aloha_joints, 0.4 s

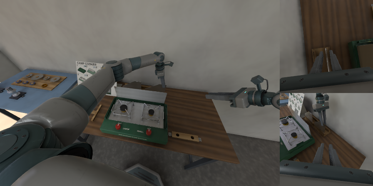R joints 59 60 -56 116 -97 53 -5, 641 -201 291, 44 63 -64, 81 -58 0, 20. L joints 79 17 -81 54 -90 75 -43, 794 85 154, 7 -30 -95, -98 -22 0, 25. Torso joints 782. Base. Head 23 46. Camera 131 30 708, 64 27 -72, 39 -92 0
[1.371, 0.304, -1.406, 0.947, -1.572, 1.306, -0.755, 0.19, 1.036, 1.039, -0.970, 2.020, -1.688, 0.922, -0.088, 0.15, 0.782, 0.000, 0.000, 0.000, 0.401, 0.799]

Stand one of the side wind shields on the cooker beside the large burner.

[1.350, 0.295, -1.411, 0.932, -1.581, 1.282, -0.764, 0.19, 1.036, 1.039, -0.970, 2.021, -1.688, 0.922, -0.088, 0.15, 0.782, 0.000, 0.000, 0.000, 0.400, 0.799]
